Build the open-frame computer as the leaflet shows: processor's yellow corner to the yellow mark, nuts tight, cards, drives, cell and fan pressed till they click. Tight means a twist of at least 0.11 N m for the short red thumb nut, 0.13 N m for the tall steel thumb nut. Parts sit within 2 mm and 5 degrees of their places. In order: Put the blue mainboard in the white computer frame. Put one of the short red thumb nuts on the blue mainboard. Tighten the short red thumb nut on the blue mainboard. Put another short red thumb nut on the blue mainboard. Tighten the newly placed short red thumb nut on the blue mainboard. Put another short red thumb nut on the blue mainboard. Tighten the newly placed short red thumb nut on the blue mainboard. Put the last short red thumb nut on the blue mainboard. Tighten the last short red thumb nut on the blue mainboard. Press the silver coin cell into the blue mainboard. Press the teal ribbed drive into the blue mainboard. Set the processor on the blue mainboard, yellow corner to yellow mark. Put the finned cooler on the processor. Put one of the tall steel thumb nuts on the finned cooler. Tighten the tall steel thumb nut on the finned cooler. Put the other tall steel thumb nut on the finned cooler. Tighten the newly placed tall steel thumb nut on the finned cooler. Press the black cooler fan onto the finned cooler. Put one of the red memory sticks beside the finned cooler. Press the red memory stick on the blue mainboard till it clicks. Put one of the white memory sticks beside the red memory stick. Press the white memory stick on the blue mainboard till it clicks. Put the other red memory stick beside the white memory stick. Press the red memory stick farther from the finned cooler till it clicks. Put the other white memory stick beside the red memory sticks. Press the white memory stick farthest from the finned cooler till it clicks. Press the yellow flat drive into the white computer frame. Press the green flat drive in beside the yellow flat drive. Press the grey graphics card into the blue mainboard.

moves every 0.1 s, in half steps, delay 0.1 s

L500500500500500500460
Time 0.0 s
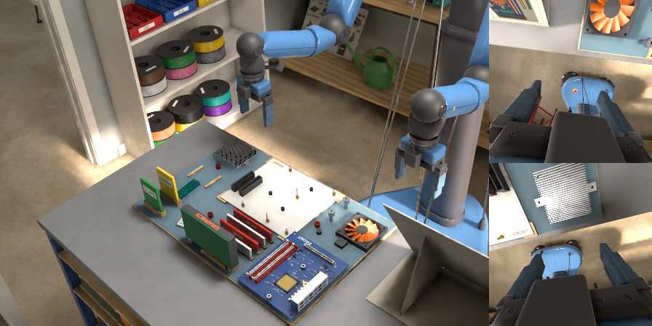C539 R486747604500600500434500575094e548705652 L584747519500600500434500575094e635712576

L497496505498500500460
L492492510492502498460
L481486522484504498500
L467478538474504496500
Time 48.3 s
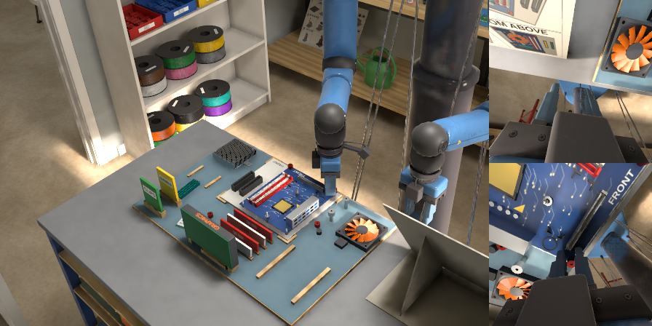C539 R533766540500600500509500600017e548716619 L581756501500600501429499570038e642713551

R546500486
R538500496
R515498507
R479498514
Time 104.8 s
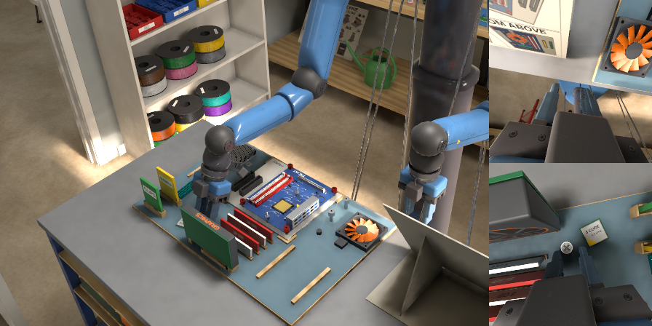C539 R449770521472592472429500571029e524712591 L581756502500600500429500570038e642713551

R487498477
R482504478
R487504487
hold
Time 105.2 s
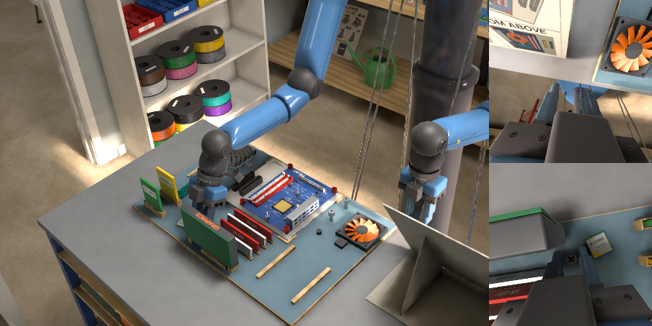C539 R446770516471592472429499571029e521710588 L581756502500600500429500570038e642713551

hold
R500500500498500500482
hold
hold
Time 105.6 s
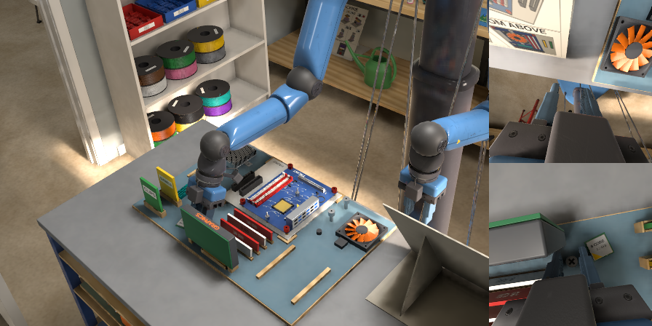C539 R446770516471591471429500571029e521710587 L581756502500600500429500570038e642713551

hold
hold
hold
hold
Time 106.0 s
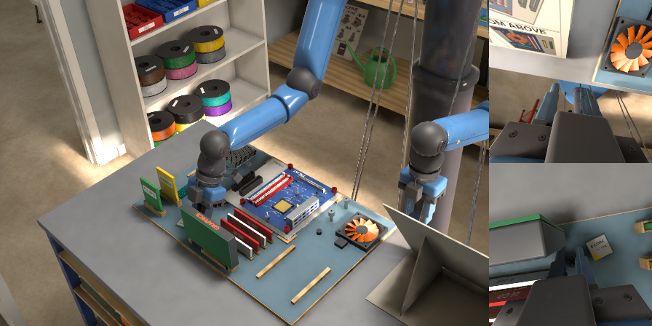C539 R446770516471591471429500571019e521710587 L581756502500600500429500570038e642713551

hold
R508500512
R513500523
R516500528
R515500526
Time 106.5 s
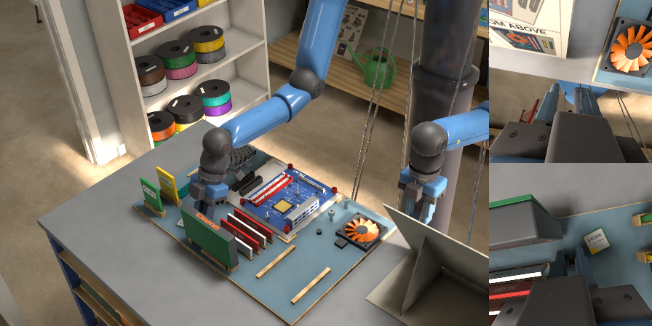C539 R448770519471591471429500571019e523711590 L581756502500600500429500570038e642713551

R509500516
R503500505
hold
hold
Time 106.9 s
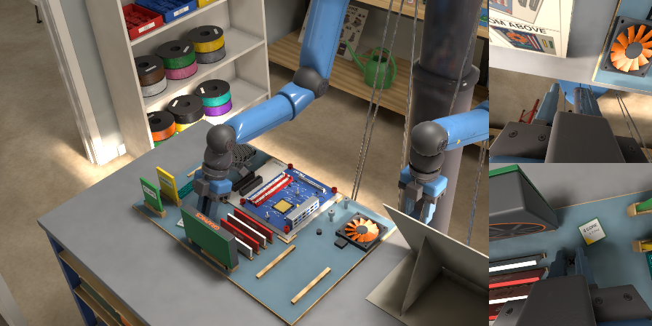C539 R449770522471591471429500571019e525712592 L581756502500600500429500570038e642713551

R500500500500500500510
hold
hold
hold
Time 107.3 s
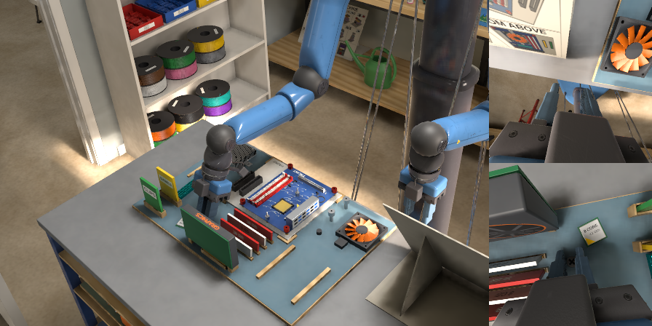C539 R449770522471591471429500571020e525712592 L581756502500600500429500570038e642713551

hold
hold
R500494500502500498500
R500484500507498497500
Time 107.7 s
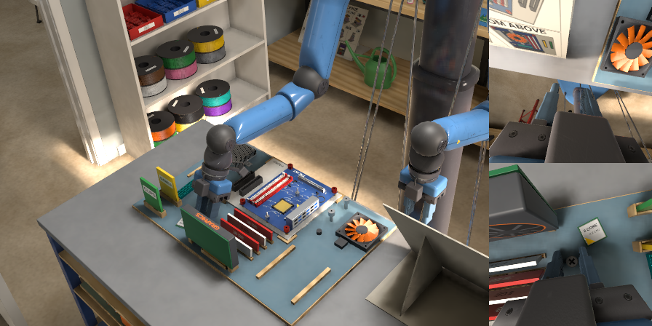C539 R449770522472592472429500571029e525712592 L581756502500600500429500570038e642713551

R502480502514494491500
R505484505525488481503
R505488505530484474500
R505490505533482472500
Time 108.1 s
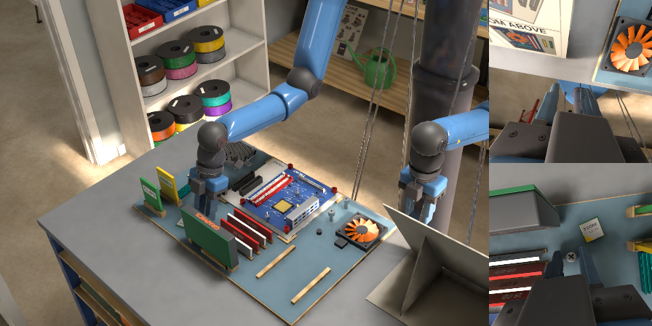C539 R450766523483597483425498566029e521710588 L581756502500600500429500570038e642713551

R505492505528484476500
R505492505518490484500
R505494503510496490500
hold
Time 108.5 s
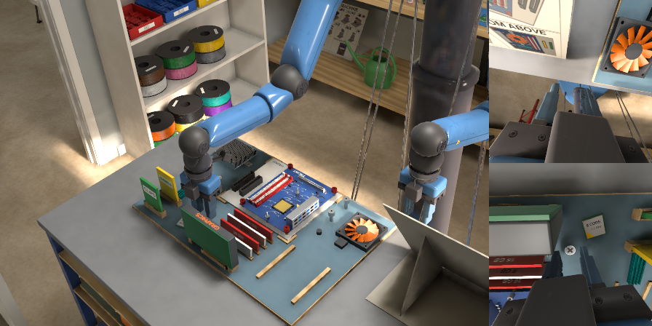C539 R451765524499600499419499558032e511703579 L581756502500600500429500570038e642713551

hold
hold
hold
R500514502498498500500
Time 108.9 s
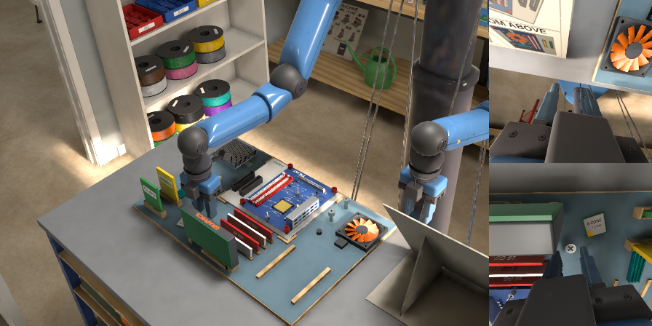C539 R451764524500600500419500558032e510702578 L581756502500600500429500570038e642713551

R500526502
R500530502
R500526500
R500516500
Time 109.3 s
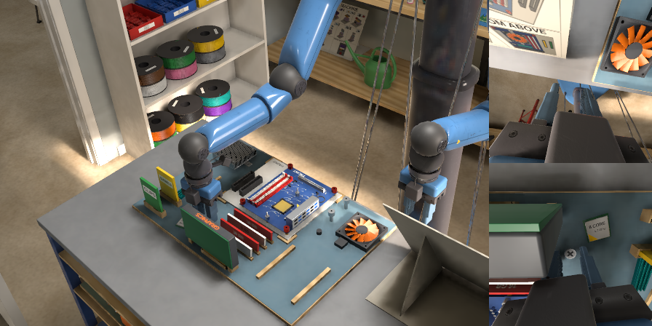C539 R451770524500600500418500557032e510702578 L581756502500600500429500570038e642713551

hold
hold
R500498500500500500479
hold
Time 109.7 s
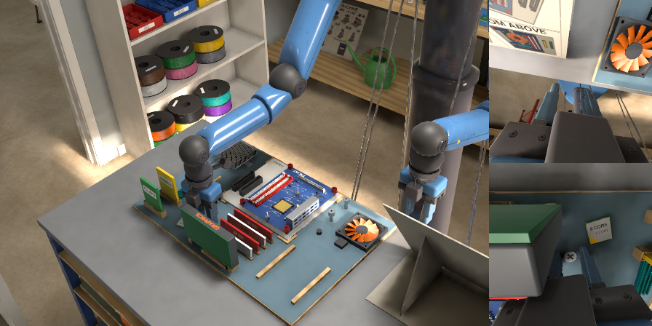C539 R451771524500600500418500557032e510702578 L581756502500600500429500570038e642713551

hold
R502500500
hold
hold
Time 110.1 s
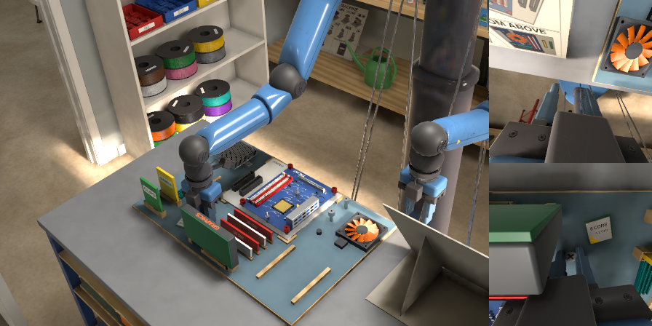C539 R451771524500600500418500557019e510702578 L581756502500600500429500570038e642713551

hold
hold
R503484503500498500500
R511466507500494500500
R534456520500480500500
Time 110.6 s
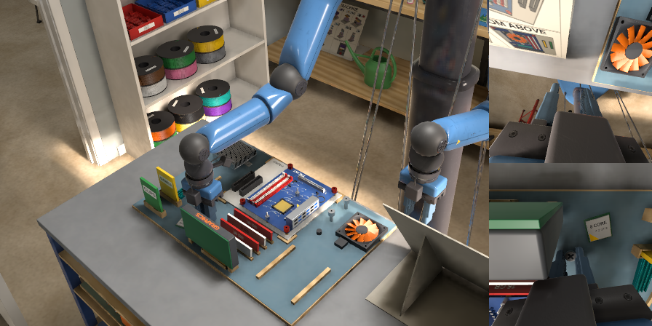C539 R451770524500600500418500557019e510702578 L581756502500600500429500570038e642713551

R562452534500466500500
R584458545500454500500
R598466549502446500500
R605480544502442500500
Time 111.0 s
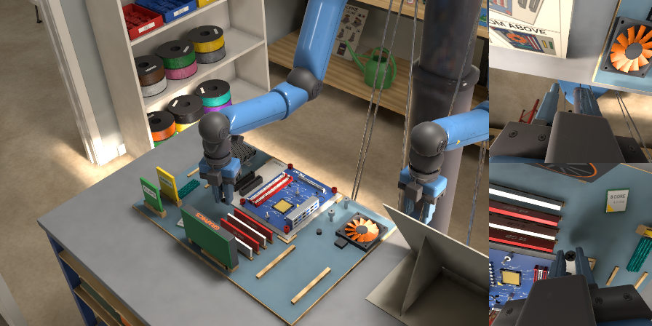C539 R463760531500600499407500536019e521710587 L581756502500600500429500570038e642713551

R609490535500440498500
R611494525500440498500
R611494515502440498500
R614494503502438498500
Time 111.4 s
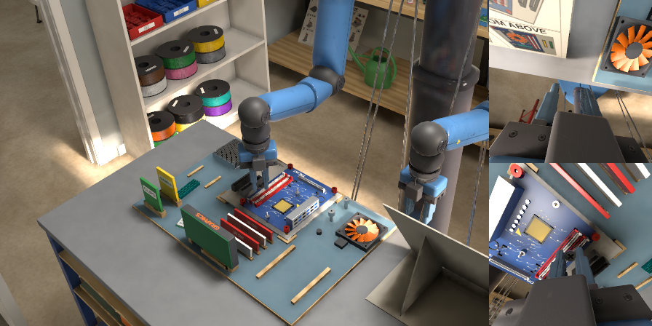C539 R487756538499600499400499492019e537715599 L581756502500600500429500570038e642713551

R614494493500438498500
R612496484498442498500
R607498479500446498500
R584516480500456498500
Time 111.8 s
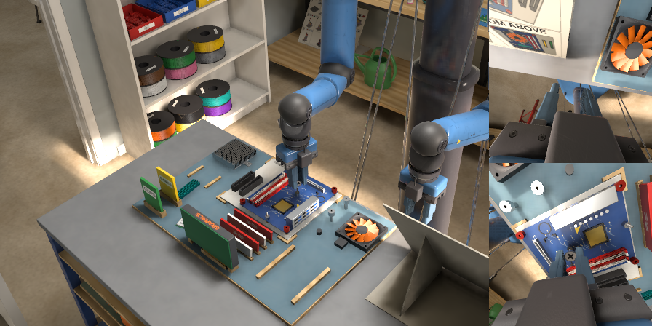C539 R515755537499600500416499445019e545717608 L581756502500600500429500570038e642713551

R559536484500470498500
R535542491498482498500
R515538495498492500500
R504524499
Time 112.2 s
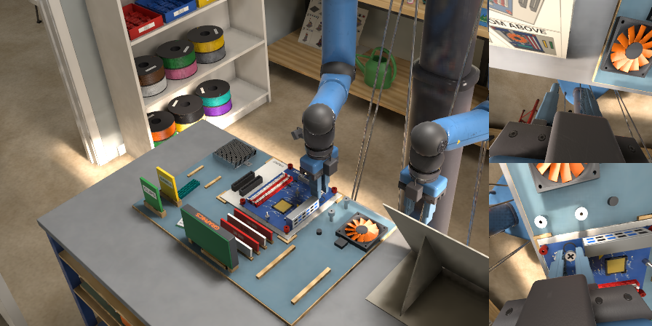C539 R526762534500600500429500429019e546717610 L581756502500600500429500570038e642713551

hold
hold
hold
R500504500
R500508500
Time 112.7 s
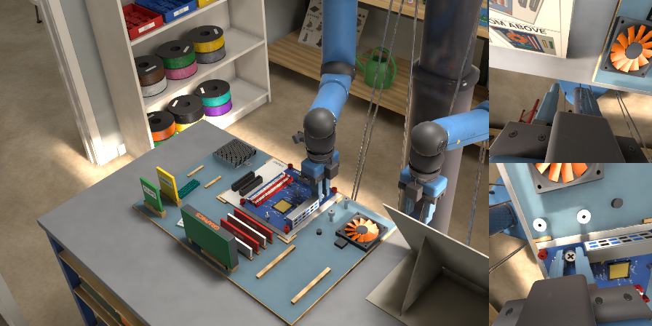C539 R526764534500600500429500429019e546717611 L581756502500600500429500570038e642713551

R500510500
R500508500500500500510
R500504502500500500504
hold
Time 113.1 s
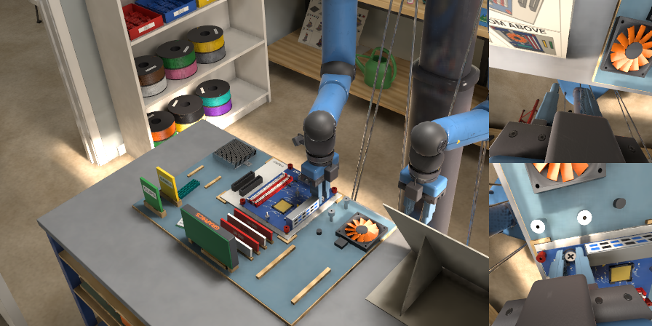C539 R526766534500600500429500429019e546717611 L581756502500600500429500570038e642713551

R500500500
hold
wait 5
R500498500
R500490500
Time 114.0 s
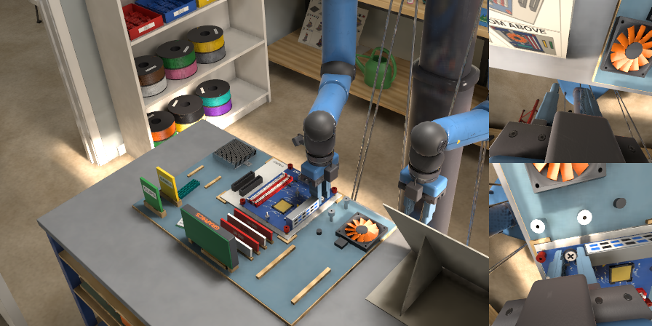C539 R526766534500600500429500429023e546717611 L581756502500600500429500570038e642713551

R500482500
R500486500
hold
hold
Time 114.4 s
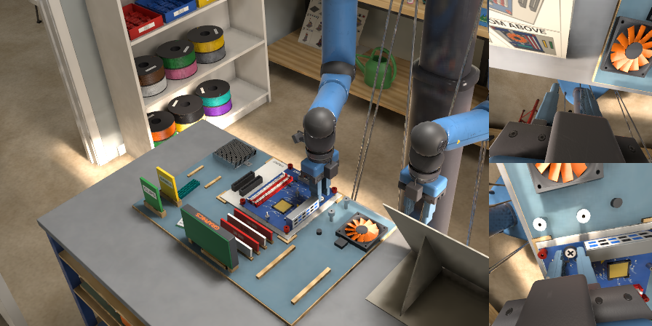C539 R526764534500600500429500429023e546717611 L581756502500600500429500570038e642713551

hold
R500500500500500500477
hold
hold
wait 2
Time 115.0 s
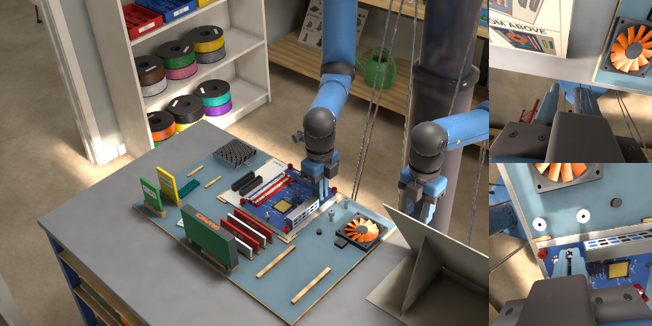C539 R526764534500600500429500429009e546717610 L581756502500600500429500570038e642713551

hold
R500504500
R502512500
R502518500
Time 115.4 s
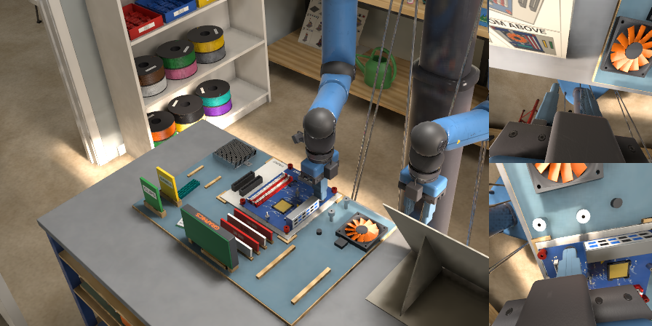C539 R526764534500600500429500429000e546717610 L581756502500600500429500570038e642713551

R500516500
R500516502
R500522502502500498500
R500524502
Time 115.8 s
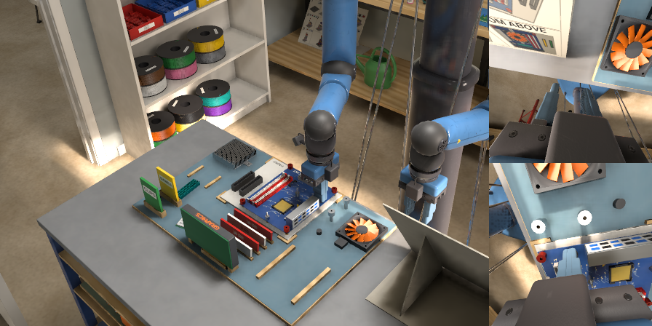C539 R526766534500600499429499429000e546717611 L581756502500600500429500570038e642713551

hold
hold
R500508502
R500494502
R498478502
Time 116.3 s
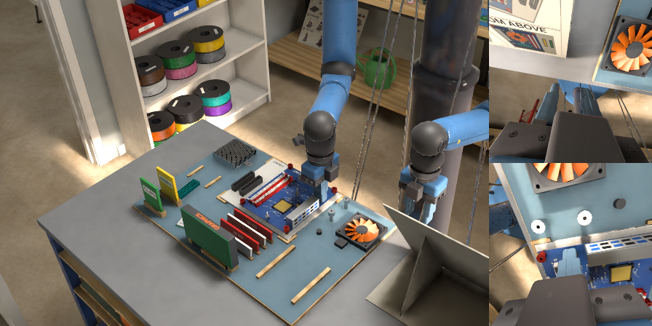C539 R526766534500600500429500429000e546717610 L581756502500600500429500570038e642713551

R493464503500504500500
R475452509500512500500
R456450515500522500538
R430468519500534500500
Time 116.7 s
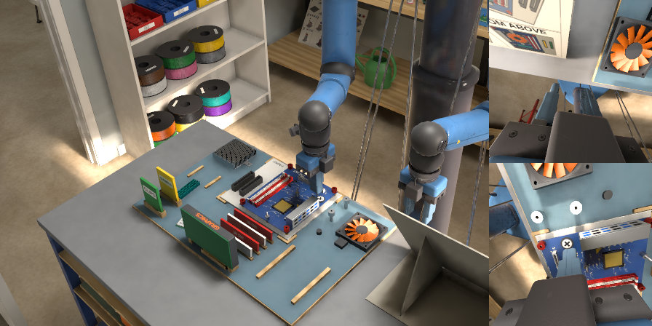C539 R523759535500600500426501432000e546717609 L581756502500600500429500570038e642713551

R408492525500544500500
R399504529500548502500
R397508530502550502500
R395508532502552500500
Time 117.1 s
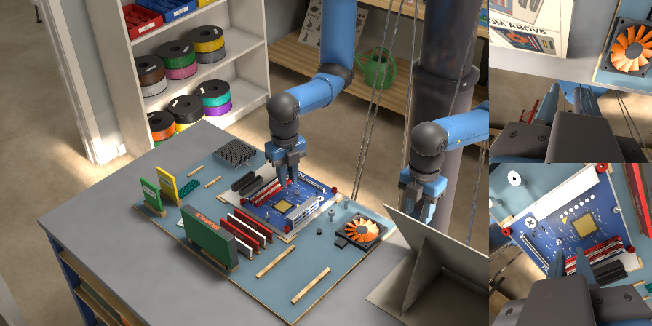C539 R502756541501600500407500462028e544717607 L581756502500600500429500570038e642713551

R395508532502552500500
R395510530502552502500
R393510529500552502500
R393510531500552502500
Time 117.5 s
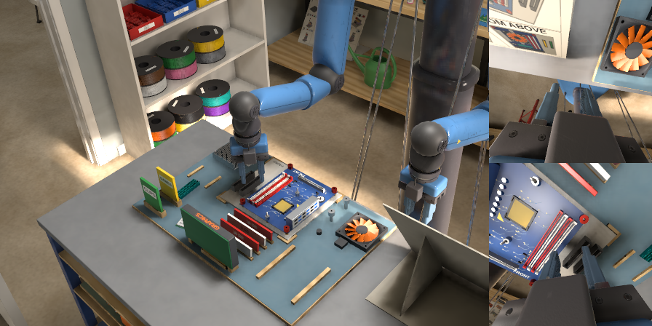C539 R479758548501600500400501501038e537716602 L581756502500600500429500570038e642713551

R395510532502552502500
R395510532502550502500
R397512530502550502500
R404512528500548502500
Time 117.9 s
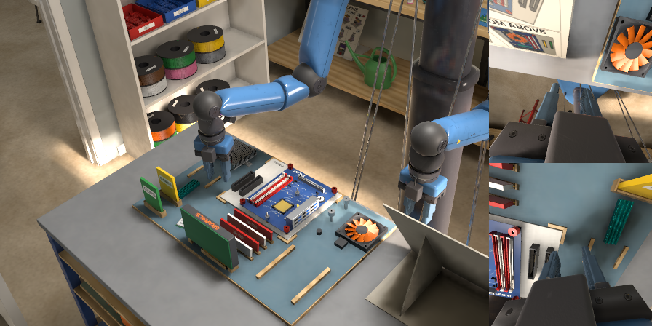C539 R459759554501600500406501535038e525713597 L581756502500600500429500570038e642713551

R413512524500542502500
R437510517502530500500
R463506510502518500500
R485502505500510502500
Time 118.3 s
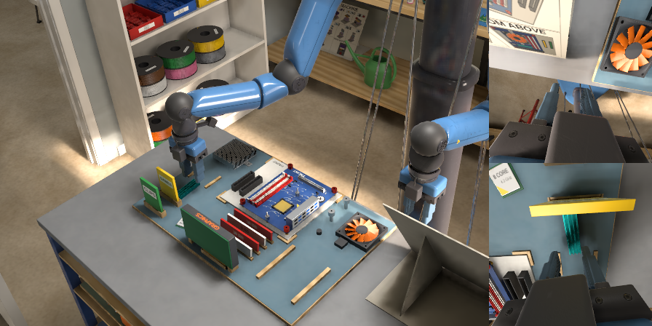C539 R440762560501600501422500563038e512708594 L581756502500600500429500570038e642713551

hold
R500498500
hold
R500502500
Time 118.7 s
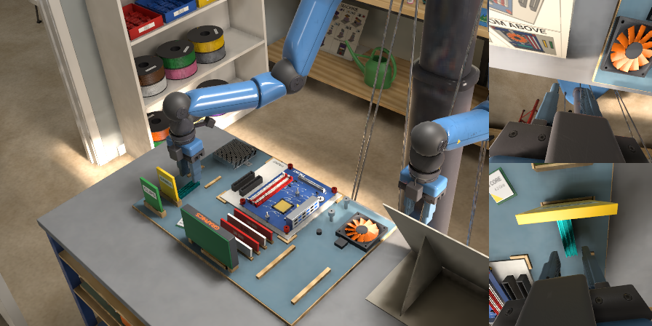C539 R439762560500600500424500565038e511708594 L581756502500600500429500570038e642713551

R500514500500498500500
R500526498
R500532498
R500530500
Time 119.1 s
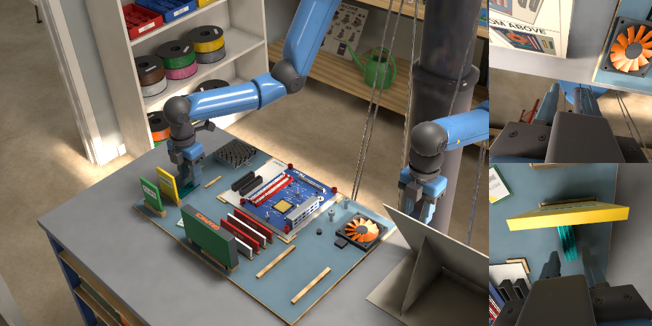C539 R439766560500600500423500564038e511708594 L581756502500600500429500570038e642713551

R500518500
hold
hold
R500498500500500500475
hold
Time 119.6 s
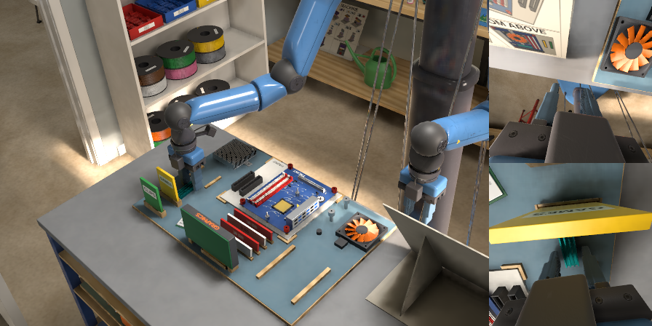C539 R439769560500600500423500564038e511708594 L581756502500600500429500570038e642713551

hold
hold
hold
hold
hold
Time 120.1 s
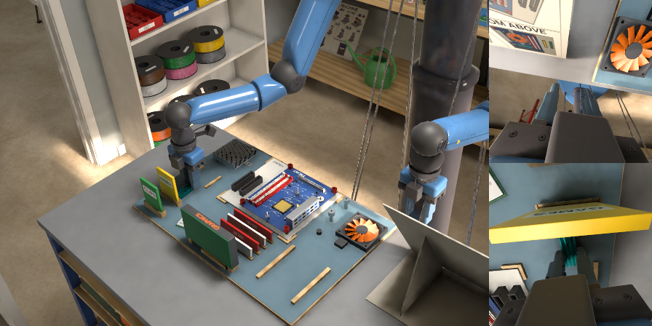C539 R439769560500600500423500564022e511708594 L581756502500600500429500570038e642713551

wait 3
R502484500
R504466501500496500500
R519462496500488500500
R541466493500478500500
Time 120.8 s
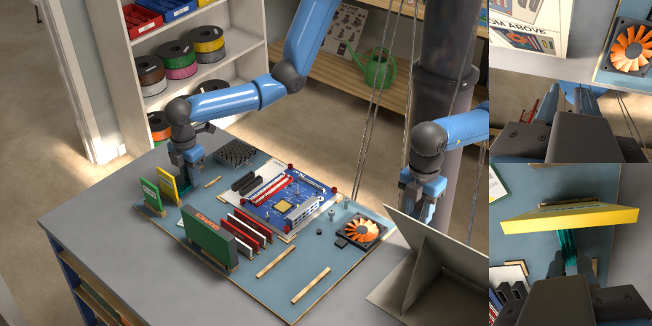C539 R439766560500600500423500563022e511708594 L581756502500600500429500570038e642713551

R568474489500460500500
R591484486500446500500
R604490484500442500500
R608490483500440498500
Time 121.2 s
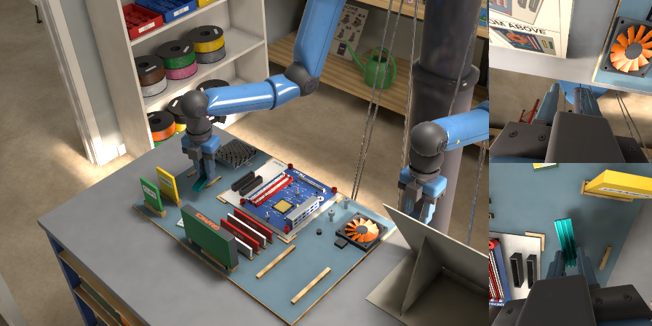C539 R453760557499600500408499539022e522712597 L581756502500600500429500570038e642713551

R608490483500438498500
R606490483500438500500
R606490483500438500500
R606490483500438498500
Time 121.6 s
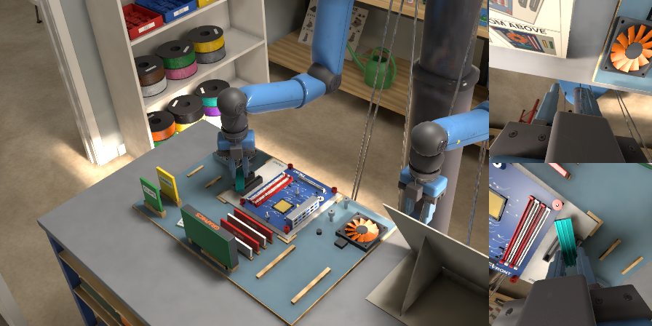C539 R476758554499600500400499494022e537716603 L581756502500600500429500570038e642713551

R606492483500438498500
R604496482500438498500
R593508486500444498500
R578520489498454498500
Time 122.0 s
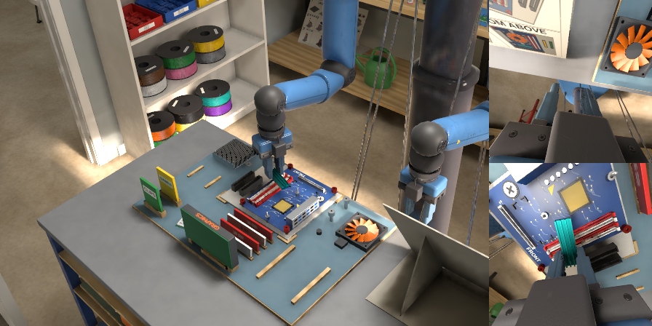C539 R499756550499600500414499449022e546717611 L581756502500600500429500570038e642713551

R551528491498470498500
R528530494500484498500
R511518496500494500500
R502506498
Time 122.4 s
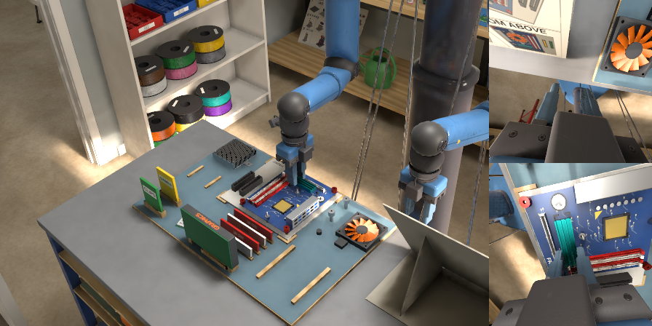C539 R512761548500600500429500430022e549717617 L581756502500600500429500570038e642713551

hold
hold
R502504500504500491500
R504508501507502485500
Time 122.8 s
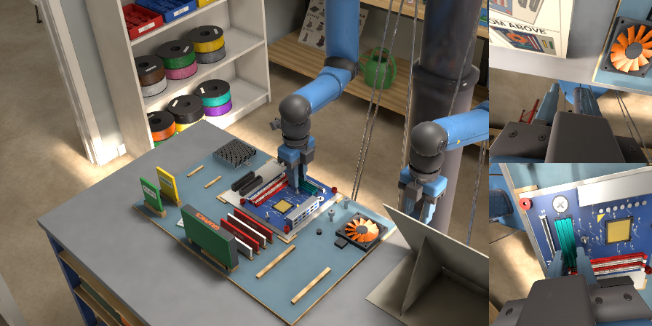C539 R512762548500600501429501429022e549716617 L581756502500600500429500570038e642713551

R500508498505502489500
R500506498
R498502502
R497500505
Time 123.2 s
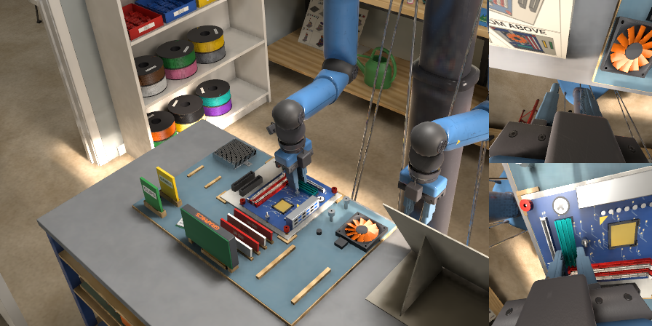C539 R512764547507600503429508430022e548717614 L581756502500600500429500570038e642713551

R499500504502500502500
R500500500503500505500
R500500498503500503500
R498498498
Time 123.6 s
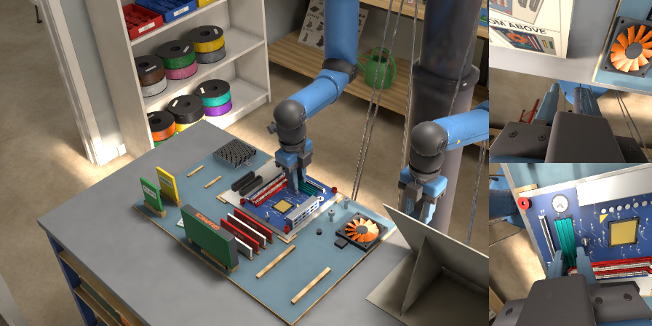C539 R512764548505600505429507430022e548717614 L581756502500600500429500570038e642713551

R498500498495500505500
R500500500490500510500
R502500498492500508500
R503502497
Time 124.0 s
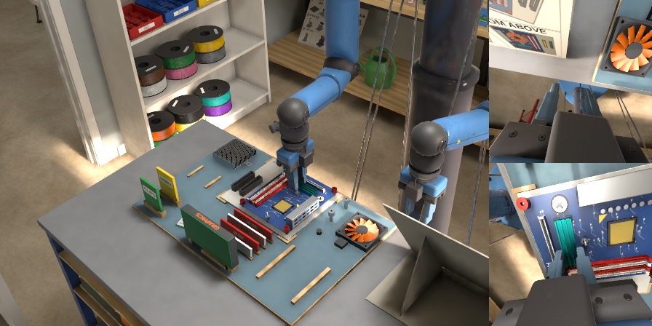C539 R512764548501600501429501430022e549717616 L581756502500600500429500570038e642713551

R502504498
R500504500498500500500
hold
R502502500
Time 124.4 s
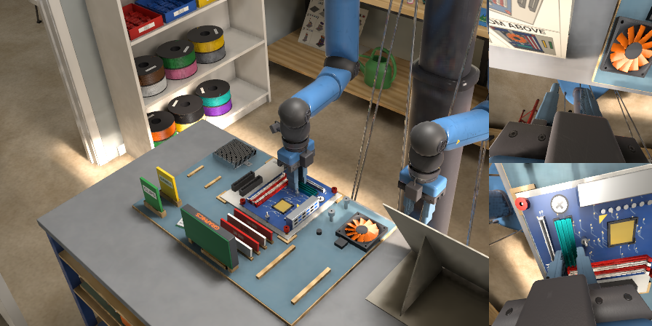C539 R512765548500600500429500429022e550716617 L581756502500600500429500570038e642713551

hold
hold
R500508500
R500514500
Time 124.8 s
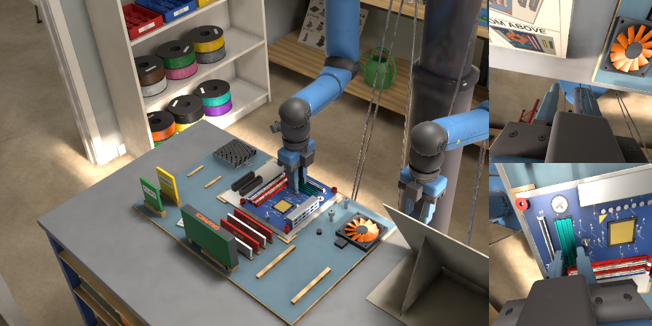C539 R512765548500600500429500430022e550716618 L581756502500600500429500570038e642713551

R500518500
R500524500
hold
hold
